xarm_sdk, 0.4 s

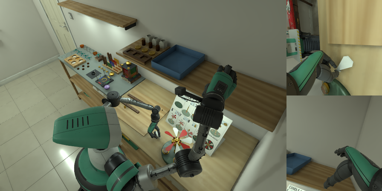R 465 -303 711, 63 44 -64, 73 -5 68, 96, tips 15 -12 123, 21 106 124, 4 106 125, -13 107 122, -28 104 102. L 432 -13 28, 8 -61 -79, 81 -42 41, 2, tips 15 -34 124, 16 -59 126, 6 -44 74, -10 -40 66, -21 -39 59. Base. Camera -23 -514 1133, 43 58 -70, 75 -66 -9
right.set_servo_cartesian([465.5, -302.6, 710.5, 133.1, -20.5, 107.0])
right.set_gripper_position(850)
right.move_thumb(15.0, -12.0, 123.1)
right.move_index(21.1, 105.7, 124.2)
right.move_middle(4.0, 106.4, 125.3)
right.move_ring(-12.5, 106.7, 121.6)
right.move_little(-28.2, 104.4, 102.2)
left.set_servo_cartesian([432.2, -12.6, 28.1, 152.6, 27.7, 49.0])
left.set_gripper_position(21)
left.move_thumb(15.2, -33.9, 124.3)
left.move_index(15.6, -59.0, 125.8)
left.move_middle(6.3, -43.7, 73.9)
left.move_ring(-9.7, -40.3, 65.8)
left.move_little(-21.0, -39.5, 59.3)
base.move(0.0, 0.0, 0.0)

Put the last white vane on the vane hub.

right.set_servo_cartesian([465.1, -302.5, 710.7, 133.1, -20.5, 107.0])
right.move_index(21.1, 105.6, 124.3)
right.move_middle(3.9, 106.3, 125.3)
right.move_ring(-12.6, 106.7, 121.6)
left.set_servo_cartesian([432.3, -12.2, 28.4, 152.6, 27.7, 49.0])
left.set_gripper_position(0)
left.move_thumb(15.2, -38.9, 124.3)
left.move_index(16.7, -52.2, 125.9)
left.move_middle(6.4, -43.6, 73.4)
left.move_ring(-9.8, -40.4, 65.7)
left.move_little(-21.5, -39.8, 58.7)
base.move(0.0, 0.1, 0.0)
